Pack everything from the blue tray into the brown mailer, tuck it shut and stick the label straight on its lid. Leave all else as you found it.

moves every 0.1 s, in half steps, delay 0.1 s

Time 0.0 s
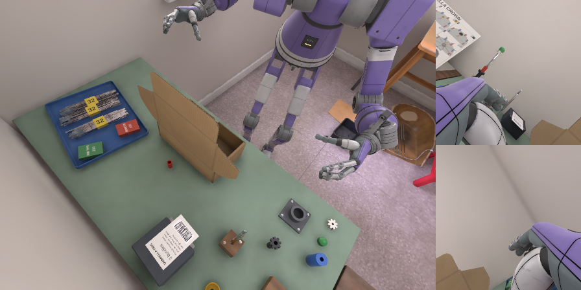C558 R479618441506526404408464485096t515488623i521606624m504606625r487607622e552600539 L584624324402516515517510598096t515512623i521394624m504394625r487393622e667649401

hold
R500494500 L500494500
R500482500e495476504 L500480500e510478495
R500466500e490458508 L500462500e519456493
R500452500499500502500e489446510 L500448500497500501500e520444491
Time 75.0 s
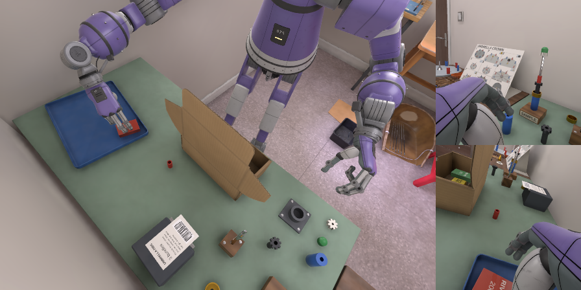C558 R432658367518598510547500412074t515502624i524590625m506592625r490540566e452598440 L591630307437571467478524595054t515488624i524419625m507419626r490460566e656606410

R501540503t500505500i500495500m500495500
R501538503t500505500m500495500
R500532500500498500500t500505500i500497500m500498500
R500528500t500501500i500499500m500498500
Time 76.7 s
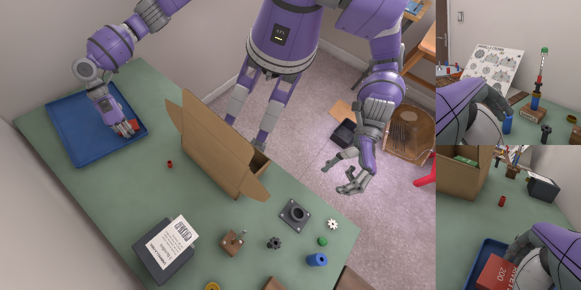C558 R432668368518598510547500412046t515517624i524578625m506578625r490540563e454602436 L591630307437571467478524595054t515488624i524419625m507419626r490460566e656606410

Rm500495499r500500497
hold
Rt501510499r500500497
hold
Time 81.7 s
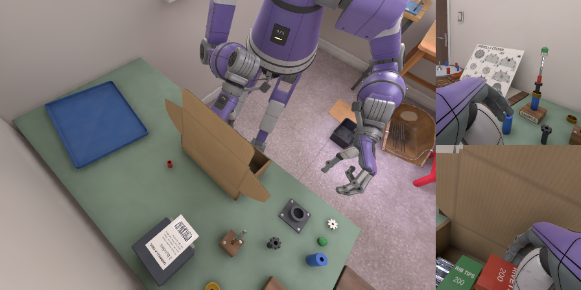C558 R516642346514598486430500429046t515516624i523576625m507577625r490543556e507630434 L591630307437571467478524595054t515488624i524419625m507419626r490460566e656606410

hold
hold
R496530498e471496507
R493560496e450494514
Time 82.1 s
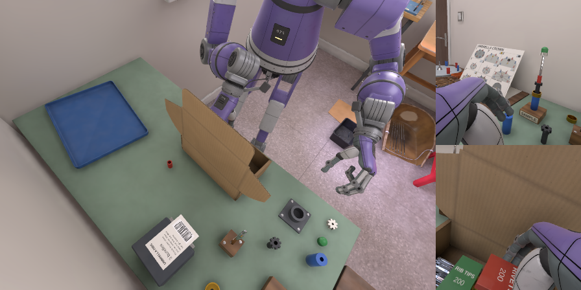C558 R516644345514598485430500429046t515516624i523576625m507577625r490543556e506630435 L591630307437571467478524595054t515488624i524419625m507419626r490460566e656606410

R491574495e457494518
R495564497e483496518
R500552500e498498517
R502542501e501500512
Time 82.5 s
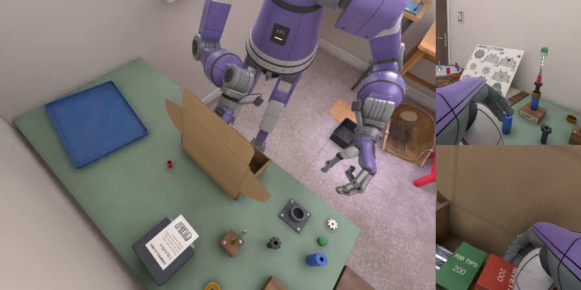C558 R515657344514598485429500429046t515516624i523576625m507577625r490543556e500629438 L591630307437571467478524595054t515488624i524419625m507419626r490460566e656605410

R500524500
hold
hold
hold
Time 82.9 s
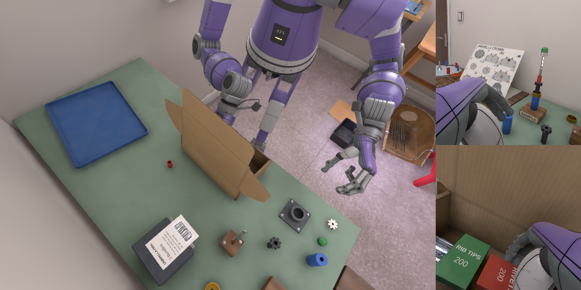C558 R515660344514598485429500429046t515516624i523576625m507577625r490543556e500629439 L591630307437571467478524595054t515488624i524419625m507419626r490460566e656606410

R499500502t501508499i500496500m499497499
Rt500503500i500499500m500499500
R500500500t500499500i500501500m500501500
Rt500499500i500501500
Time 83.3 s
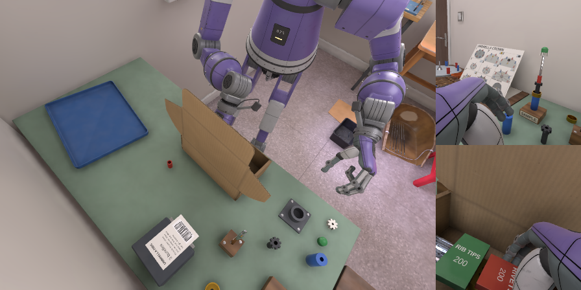C558 R515660345514598485429500429048t515514625i524578626m507578625r490543556e500629439 L591630307437571467478524595054t515488624i524419625m507419626r490460566e656606410

Rt500498500i500502500m500502500
Rt500498500i500502500m500503500
Rt500495500i500506500m500506500r500499502
Rt500495500i500506500m500506500r500499505
Rr500499505
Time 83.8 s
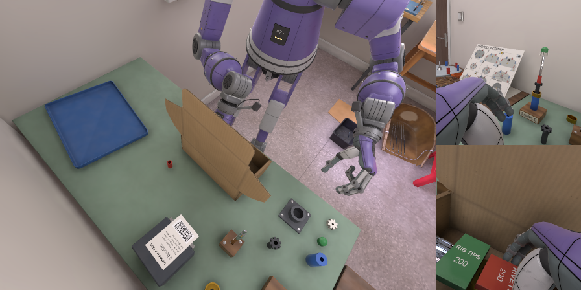C558 R515660345514598485429500429059t514510625i524583626m507584625r490542558e500629439 L591630307437571467478524595054t515488624i524419625m507419626r490460566e656606410

Rr500499506
Rr500499505
Rr500499504
R500494500
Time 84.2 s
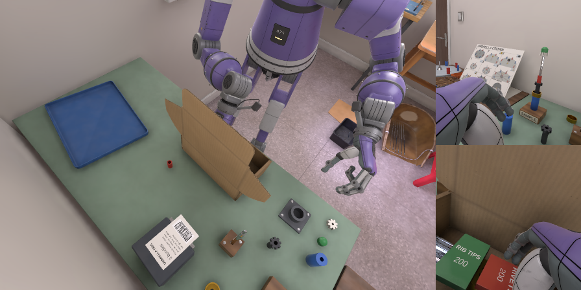C558 R515660345514598485429500429062t514508625i524585626m507585625r490541565e500629439 L591630307437571467478524595054t515488624i524419625m507419626r490460566e656606410

R502464501
R505430503500502500500
R519408512493510501500
R536406521484520501500e538506493
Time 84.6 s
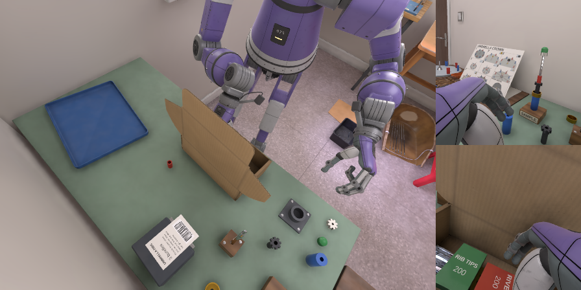C558 R516648345514598483428498431062t514508625i524585626m507585625r490540566e502630437 L591630307437571467478524595054t515488624i524419625m507419626r490460566e656606410

R550420529472532501500e555506511
R549432528462542503500e567506522
R520434513458550503500e562504515
R488430498458552503500e548500494
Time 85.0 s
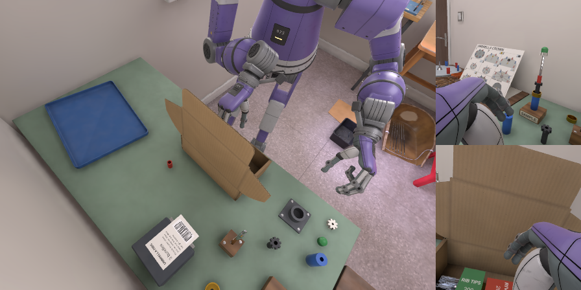C558 R524633349504590458412484456062t514508625i524585626m507585625r490540566e514631440 L591630307437571467478524595054t515488624i524419625m507419626r490460566e656606410

R463424485459552501500e538498475
R456426481461550502500e532498465
R458436480465546502500e517496455
R466448482472536501500e493496449
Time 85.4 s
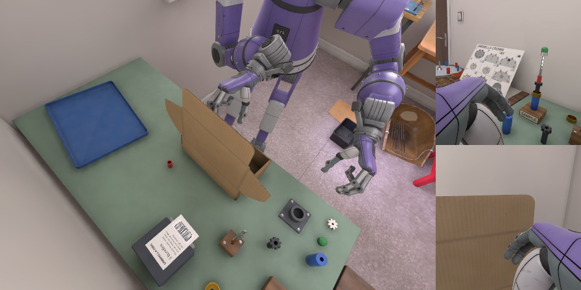C558 R515617345485576436403476494062t514508625i524585626m507585625r490540566e520631433 L591630307437571467478524595054t515488624i524419625m507419626r490460566e656606410

R479470489484522501500e486496463
Re491498484
R500500500
R502500501
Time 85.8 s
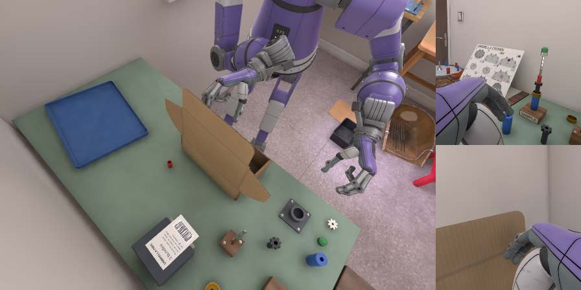C558 R512613344478571433403476506062t514508625i524585626m507585625r490540566e519630428 L591630307437571467478524595054t515488624i524419625m507419626r490460566e656605410

hold
B498503497
B494509491
B490516483
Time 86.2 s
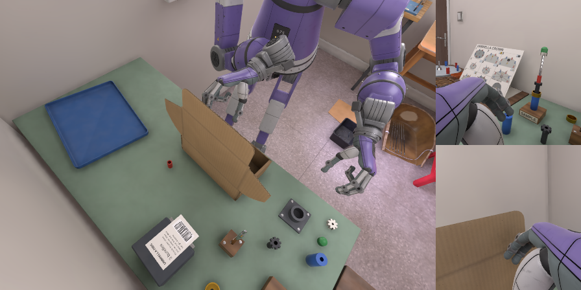C558 R513613344478571433403476506062t514508625i524585626m507585625r490540566e520630429 L591630307437571468479524595054t515488624i524419625m507419626r490460566e658605409

B487522477
B484528471
B481532467
B480535464
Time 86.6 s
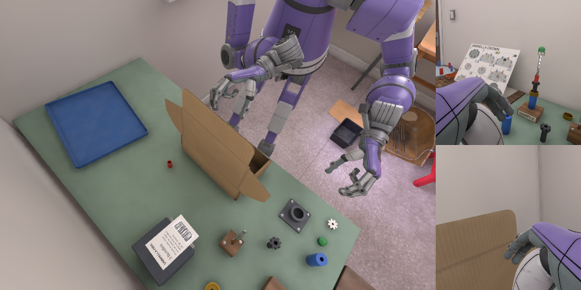C558 R519613349473571435404476514062t514508625i524585626m507585625r490540566e533630433 L594630306435571473486524596054t515488624i524419625m507419626r490460566e668606402

B479537462
B478539461
B478538461
B480536463
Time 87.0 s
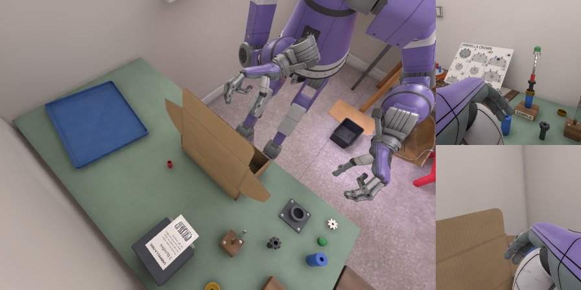C558 R529613355466571438406476524062t514508625i524585626m507585625r490540566e551630437 L599630304432571480497524597054t515488624i524419625m507419626r490460566e682606391

B482532466
B484528471
B487523476
B490517482
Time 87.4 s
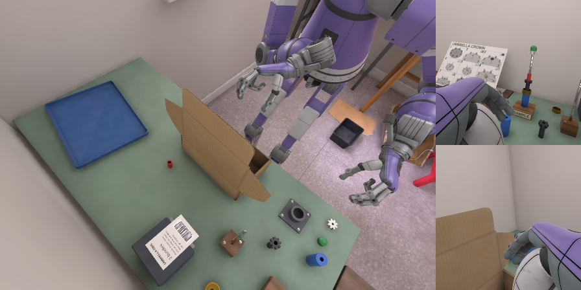C558 R536613358461571442409476532062t514508625i524585626m507585625r490540566e566630438 L602630301431571486505524597054t515488624i524419625m507419626r490460566e693605382

B494510489
hold
hold
hold
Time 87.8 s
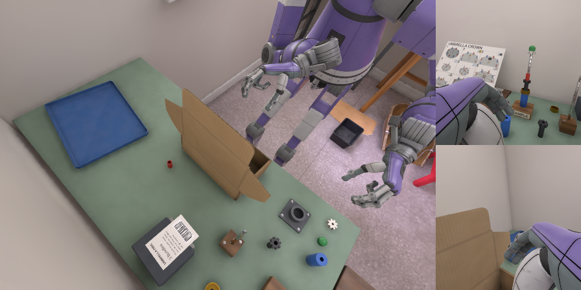C558 R538613359459571442409476534062t514508625i524585626m507585625r490540566e569630438 L602630301430571488507524597054t515488624i524419625m507419626r490460566e695605379

hold
hold
R484482479509508508500t501496500i500505500m500504500e470490454 L468498486504502501500
R463466459519516516500t501490500i500510500m500510500e436476407 L430496473510502500500
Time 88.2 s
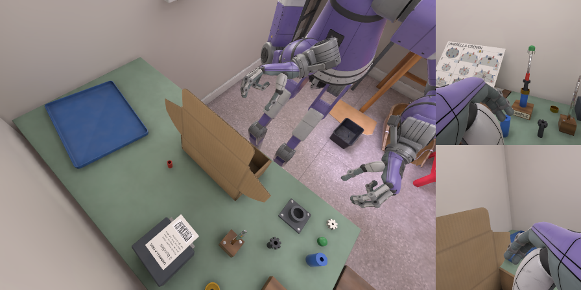C558 R537612358457571445410473535064t515507625i524586626m507586625r490540566e567629435 L600630300430571489508523597054t515488624i524419625m507419626r490460566e693607377

R444452439525520519500t500485500i500514500m500514500e424460384 L402494459514502501500
R437448431523518520500t500484499i500513500m500516500e437454393 L391494453514502499500
R437444431509508518500t500490498i500508499e438452419 L390492455514504501500
R436444431495496513500i500505499e423452443 L386492454516504501500
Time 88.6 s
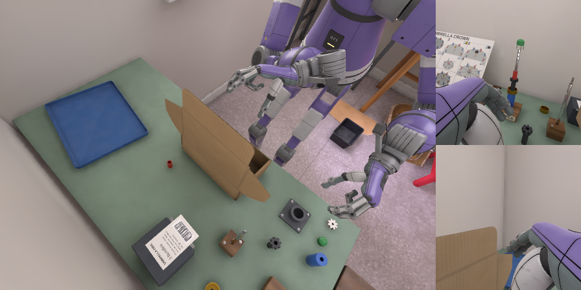C558 R524602345441571460420456540096t515489623i524603625m507605626r490540566e553621414 L579629292430571497509513599054t515488624i524419625m507419626r490460566e677616358

R435446435476482508500i500503499e413458476 L388492455516504501500
R434448437465472504500e424470502 L386492454516504501500
R445456447461470501500e448486517 L403492462512502500500
R457466457467474500500e456490518 L424492470510502500500
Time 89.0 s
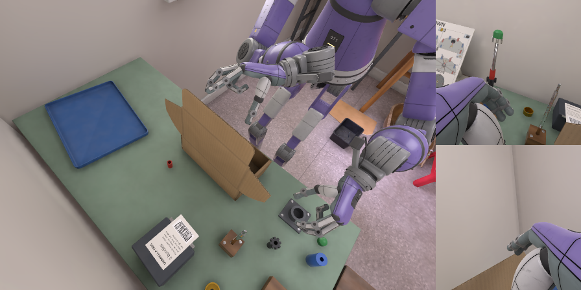C558 R512591332446559440416461536096t515488623i524603625m507606626r490540566e538614412 L557628283430571507512503599054t515488624i524419625m507419626r490460566e656618342

R476482475480484500500e469494515 L456496484
Re486496508 L485498493
R502498500496498499500
hold
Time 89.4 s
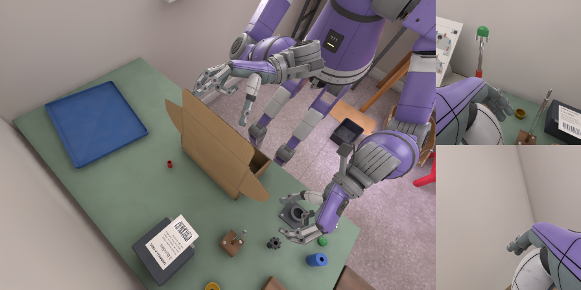C558 R509588328451553431413464534096t515488623i524602625m507606626r490540566e534613413 L551627281430571509513500599054t515488624i524419625m507419626r490460566e649617339

hold
hold
hold
hold
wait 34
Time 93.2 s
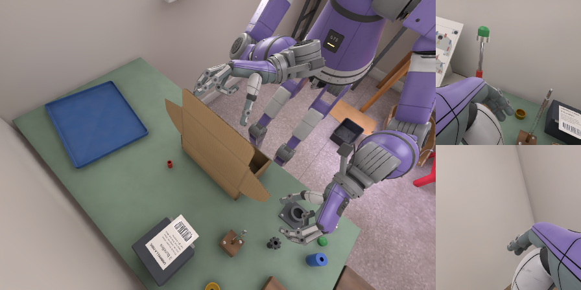C558 R509588328451553430413464534096t515488623i524604625m507606626r490540566e535613413 L551627281430571509512500599054t515488624i524419625m507419626r490460566e650617339

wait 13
R495526495497500504500
R490550490491500506500
R498556500486500510500
R510538512484500511500
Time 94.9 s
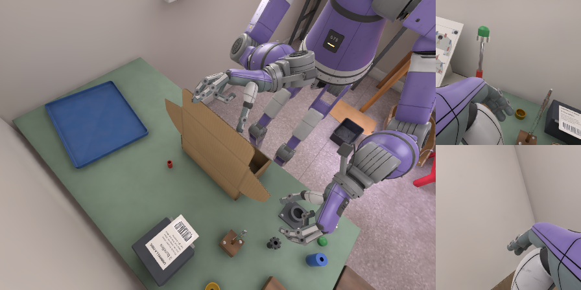C558 R508595327449547428414463536096t515488623i524604625m507606626r490540566e536616418 L551627281430571509512500599054t515488624i524419625m507419626r490460566e650617339

R521522520486500512500e502516533
R523512520486500510500
R521508520484500511500m499500500
R521508518481500513500
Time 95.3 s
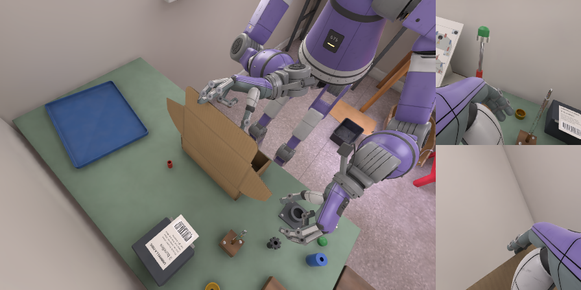C558 R512598331446535423418460540096t515488623i524604625m508607625r490540566e536619424 L551627281430571509512500599054t515488624i524419625m507419626r490460566e650617339

R517508515479500514500m498499500
R514510515475500516500
R519518520472500519500m498498500
R526528525470502521500e505510525
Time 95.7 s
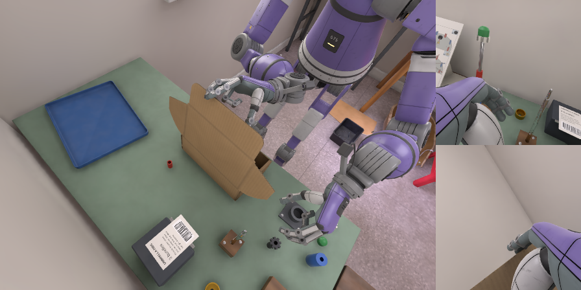C558 R516599335443514419422458547096t515488623i524604625m508608625r490540566e538622429 L551627281430571509512500599054t515488624i524419625m507419626r490460566e650617339

R531540528477500516500
R527550527486500508500m495496501 L498500500
R520560522494500501500m494494502
R513566517m492490503
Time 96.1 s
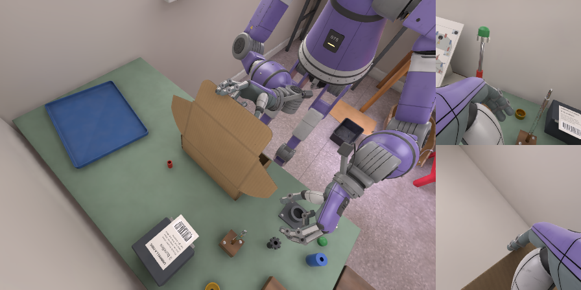C558 R522605340442499418427455552096t515488623i525605625m514614622r490540566e540624434 L552627281430571509512500599054t515488624i524419625m507419626r490460566e649617339

R508572512504500491500m490488504
R508562512508500487500m491489503
R510554510522500478500m492491502e513506517
R507548507536500470500e509506516
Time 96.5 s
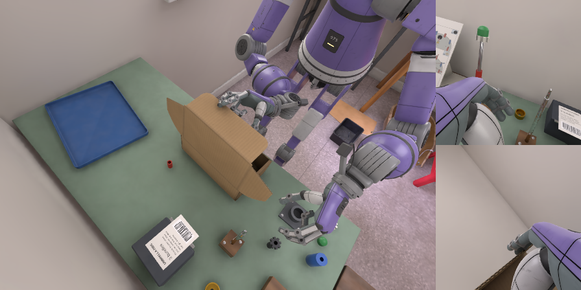C558 R524618343442510419424457549096t515488623i524604625m505605626r490540566e543626438 L551627281430571509512500599054t515488624i524419625m507419626r490460566e649617339

R500540500543500465500e508504510
R493536495545500466500e510504500
R489528492543500467500m498496500e506500489
R489522492538500470500m498497500e503498482
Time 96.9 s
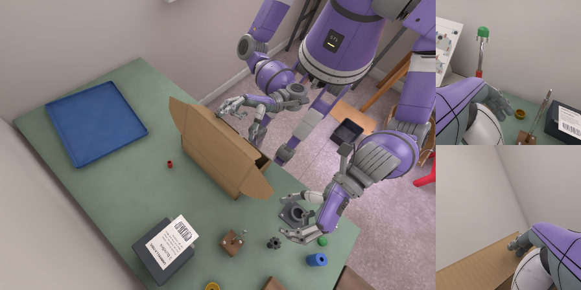C558 R524626343448546428415462537096t515488623i524604625m503603626r490540566e545626438 L551627281430571509512500599054t515488624i524419625m507419626r490460566e649617339

R491512492524500480500
R497506495m499500500
Rm500501500
Rm503503500
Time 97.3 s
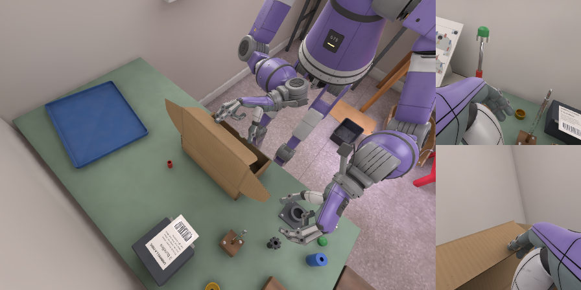C558 R523628342452557433412465533096t515488623i524605625m502602626r490540566e545626436 L551627281430571509512500599054t515488624i524419625m507419626r490460566e649617339

Rm504504499
Rm502503499
Rm503503499
Ri498501500m503503500
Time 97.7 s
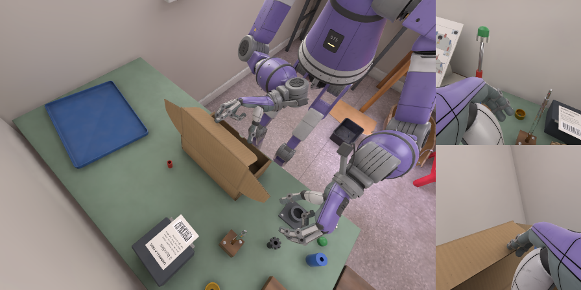C558 R523628342452557433412465533096t515488623i525606624m504604625r490540566e545626436 L551627281430571509512500599054t515488624i524419625m507419626r490460566e649617339

Rt500504501i498498501m503500500
R507486516t500512501i498491501m502493500 L489500496
R518466536500500498500t500516501i498487501m501488500 L472500489
R504456556508502487500t500513500i499488500m500488500 L462500485
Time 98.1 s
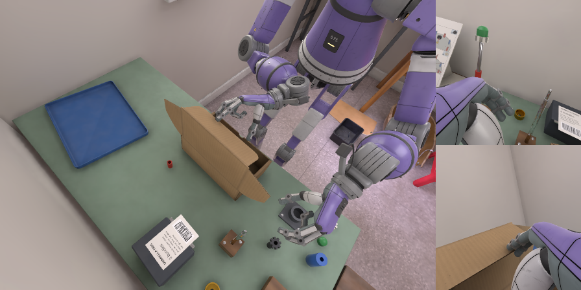C558 R525625346452557433412465533084t515500624i524599625m507598625r490540566e546626438 L549627280430571509513500599054t515488624i524419625m507419626r490460566e647617338

R475452569519504473500t500512500i500488500m500488500e503504525 L462500485
R444458573528506460500t500507500i500487500m500488500e500502512 L473502491
R426464572532508451500t500505500i500497500m500499500e485494491 L487500495500500500500
R417474566530506451500t500509500i499497501m500499500r500500499e465486479
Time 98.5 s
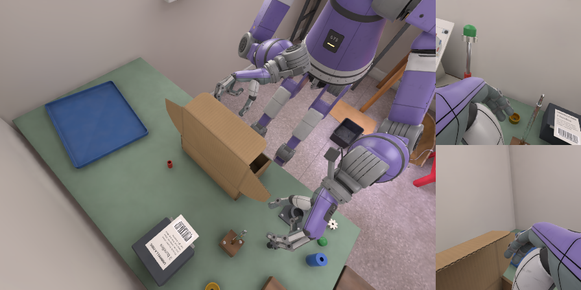C558 R516618360467578446407483532059t515511624i524585625m507585625r490540566e545627440 L543627278430571509513500599054t515488624i524419625m507419626r490460566e641617337

R409476560529502455500t500502500i500497500m500496500r500500501e489490463
R405490553521496463500t500501500i500496500m500497500r500500501e495494475
R398500544509488471500t500497500i500500499e476490498
R391514530495480483500i500499500m500499500
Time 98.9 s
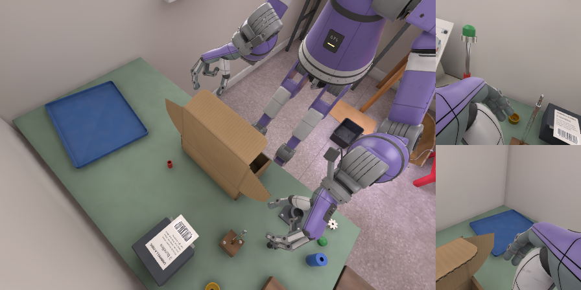C558 R498616372493590458404505528054t515514624i524582625m506583625r490540566e540624437 L543627278430571509513500599054t515488624i524419625m507419626r490460566e641617337

R391526516485474495500m500498500
R391534504473470505500
R397540495465466512500
R399542487463466513500
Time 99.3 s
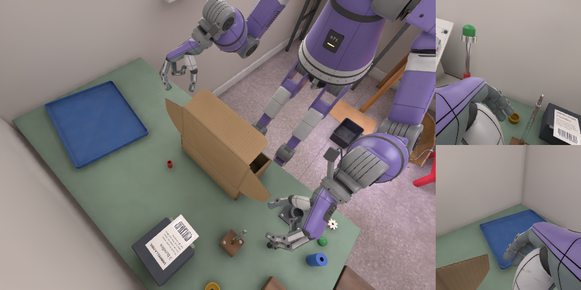C558 R476621373503583444400508505054t515512624i524581625m506581625r490540566e536624448 L543627278430571509513500599054t515488624i524419625m507419626r490460566e641617337

R398542481463468513500
R418530469472480511500
R448516454484492507500
R475504457
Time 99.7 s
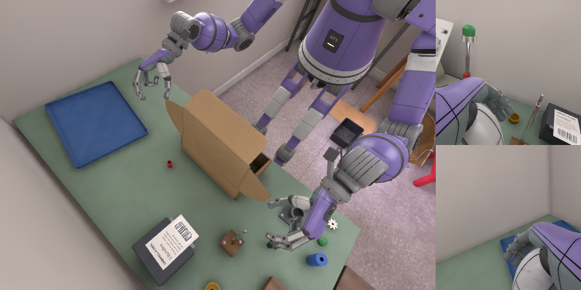C558 R460627366508571430401500488054t515512624i524581625m506581625r490540566e531621451 L543627278430571509513500599054t515488624i524419625m507419626r490460566e641617337

R492502476
R499502494500500500500
hold
hold
